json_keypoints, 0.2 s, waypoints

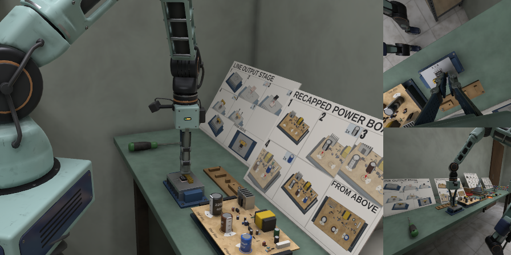R 486 -185 71, 0 0 -100, 95 31 0, 7. Base. Camera -444 -375 522, 93 17 -34, 19 -98 1
{"arm": {"points": [485.6, -185.5, 191.0, 472.7, -189.7, 71.0, 498.6, -181.1, 71.0]}, "base": [0.0, 0.0, 0.000]}

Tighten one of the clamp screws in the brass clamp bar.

{"arm": {"points": [485.8, -185.1, 192.0, 475.3, -183.4, 72.1, 495.5, -186.8, 72.0]}, "base": [-0.2, -0.3, 0.000]}
